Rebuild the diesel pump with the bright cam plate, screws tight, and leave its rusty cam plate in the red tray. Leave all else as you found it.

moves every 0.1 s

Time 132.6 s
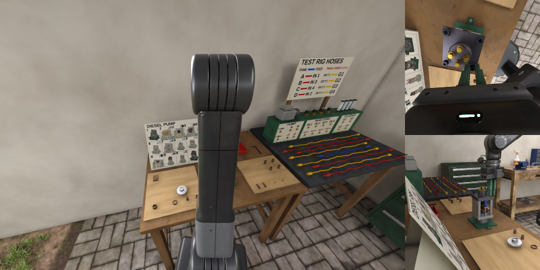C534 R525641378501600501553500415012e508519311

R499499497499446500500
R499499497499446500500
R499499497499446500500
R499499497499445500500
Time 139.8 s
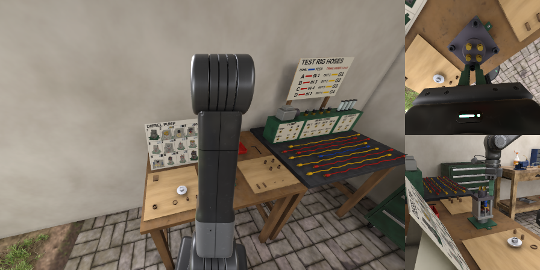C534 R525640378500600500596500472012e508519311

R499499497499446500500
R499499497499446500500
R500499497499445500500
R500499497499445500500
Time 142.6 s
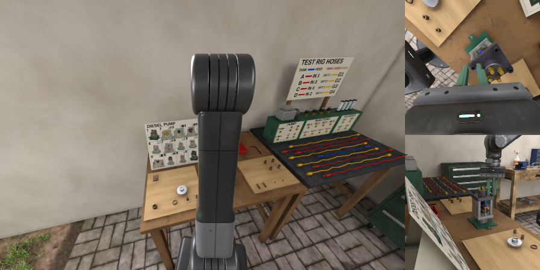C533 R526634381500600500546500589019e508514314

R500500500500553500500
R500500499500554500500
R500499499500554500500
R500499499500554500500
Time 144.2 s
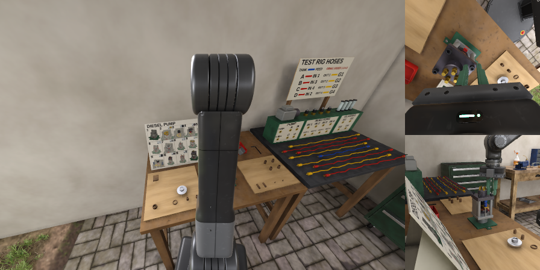C533 R526634381500600500439500421019e508514314

R499499499500554500500
R500499500500541500500
R500500500500519500500
R500500499500505500500
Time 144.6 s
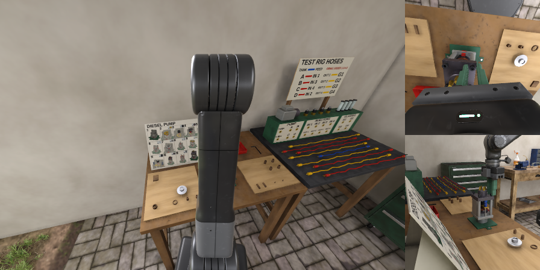C533 R526634381500600500409500458019e508514315

hold
hold
R500500499501500500481
hold
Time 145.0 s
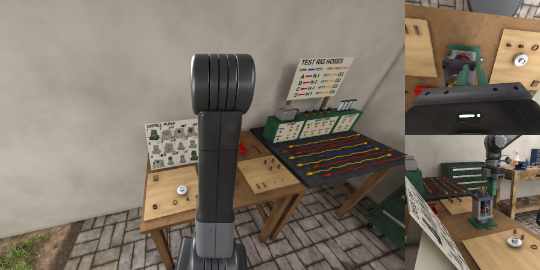C533 R526634381500600500409500459018e508514314

hold
hold
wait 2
R499499500500487500500
R499499500500465500500
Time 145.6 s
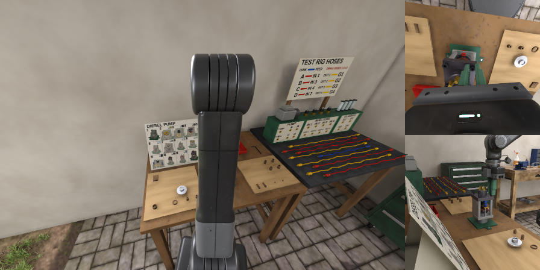C534 R525640378500600500410500456012e508519311

R499499499500451500500
R499499499500446500500
R499499499500445500500
R498499499499446500500
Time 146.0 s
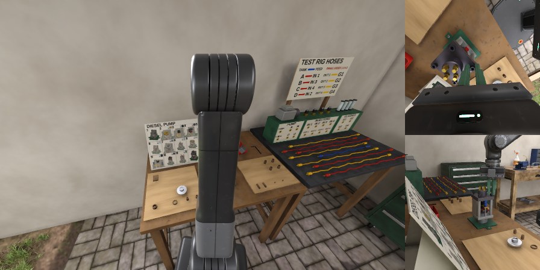C534 R525640378500600500473501404012e508519311

R498499499499446500500
R498499498500445501500
R498499498500445501500
R499499498499446500500
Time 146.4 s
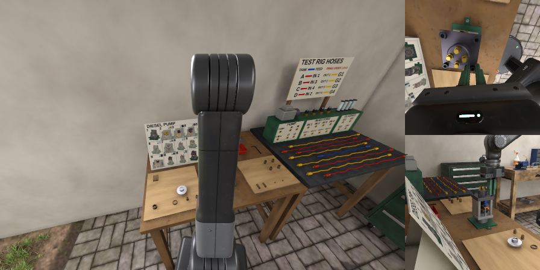C534 R525640378500600501553500415012e508519311

R499499498499446500500
R499499497500445500500
R499499497500445500500
R499499497499446500500
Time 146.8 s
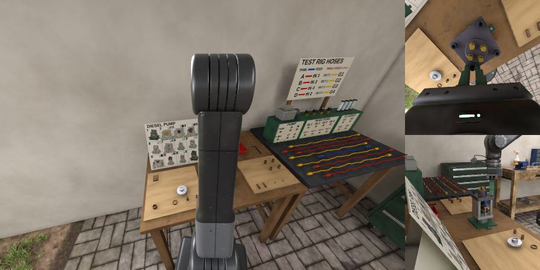C534 R525640378500600501598500482012e508519311

R499499497499446500500
R500499497499445500500
R500499497499445500500
R500499497499446500500
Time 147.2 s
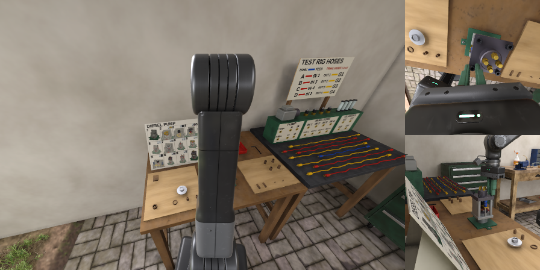C533 R526634381500600500580500560012e508514314

R500499498500446499500
R500499498500445499500
R500499498500445500500
R500499498500446500500
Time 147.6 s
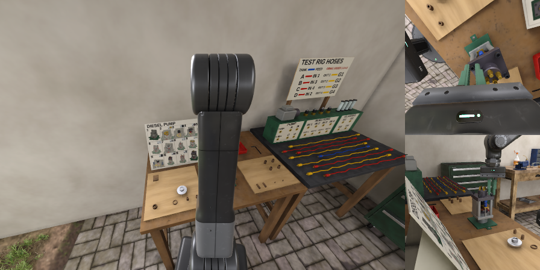C533 R526634381500600500509500600012e508514314

R500498498500447500500
R500498499500446500500
R500498499500446500500
R500499499500446500500
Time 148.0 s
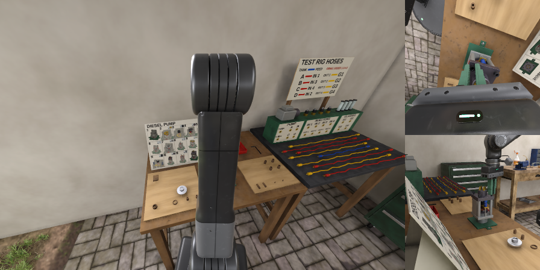C533 R526634381500600500433500574012e508513314

R500499499500459500500
R500499499500481500500
hold
hold
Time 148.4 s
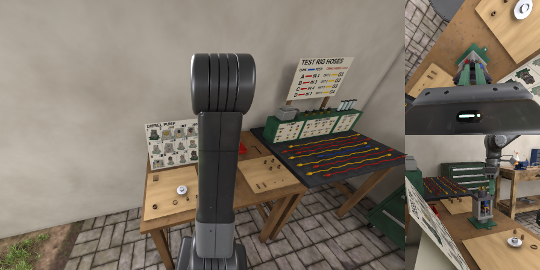C533 R526633381500600500410500544012e508513314

R500500500
R500501500500500500514
R500501499500500500507
hold
hold
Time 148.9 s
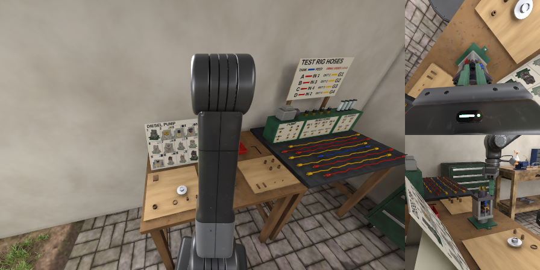C533 R526634381500600500410500544019e508513314

R500499499500501500500
R500498500500505500500
R500496500500511500500
R500494499500522500500
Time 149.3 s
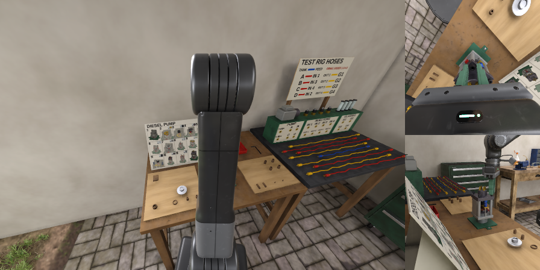C533 R526633381500600500413500549019e508513313

R500491499500533500500
R500488500500541500500
R500487500500546500500
R500487499500548499500
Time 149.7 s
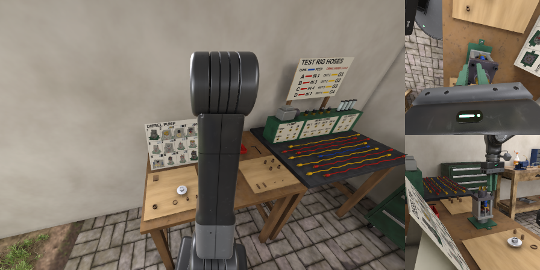C533 R526629381500600500451500587019e508513310

R500487499500548500511
R501489502500548500500
R504492505500548500539
R506496510500548500500
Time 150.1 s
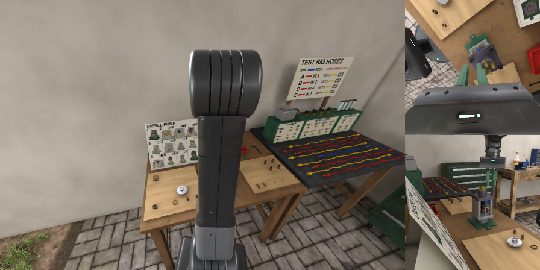C533 R526624382500600500522500597019e508512308

R508498513500548500540
R508499513500545500540
R507500512500541500537
R506500510500534500500
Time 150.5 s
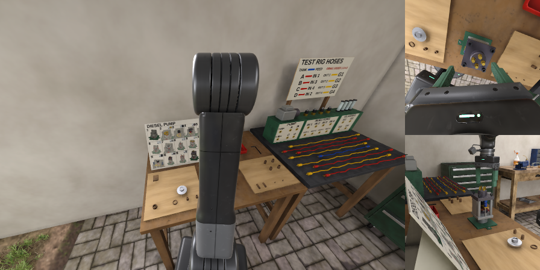C533 R530623388500600500585500553096e509513313

R505499508500527500504
R503500504500518500500
R502500502500510500500
R501499501500505500500
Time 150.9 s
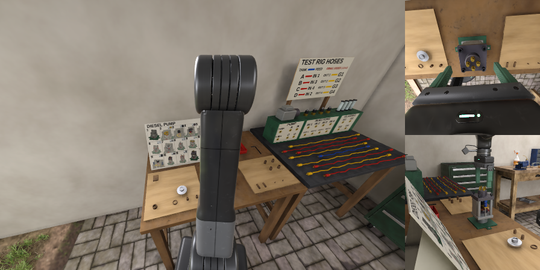C533 R532623390500600500597500525100e510514316

hold
hold
R500504499
R500511499
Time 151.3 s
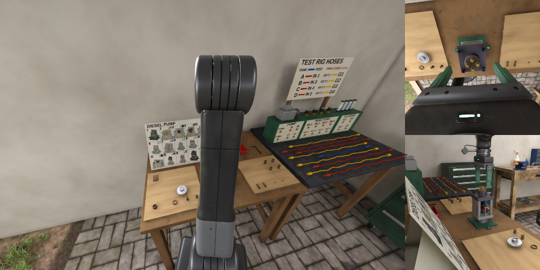C533 R532624391500600500597500524100e510514317

R500519499
R499526499
R499527499
R500522499
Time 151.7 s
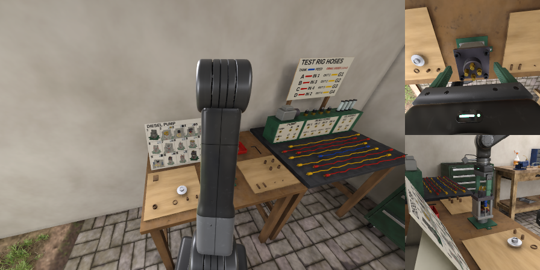C533 R531635390500600499597500524100e510516323

R500515499
R500509499
R500504499
hold
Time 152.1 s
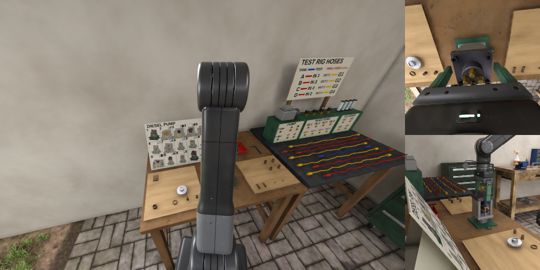C533 R532640390500600499597500524100e511518326

hold
R500499499501500500460
R500499499501500500460
R500499499500500500460
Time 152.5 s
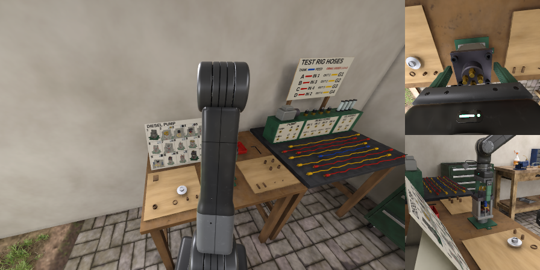C533 R532639390500600500597500524100e511518326

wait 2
R500500499500500500460
R500500499500500500490
R500500499500500500490
R499500499500500500490
hold
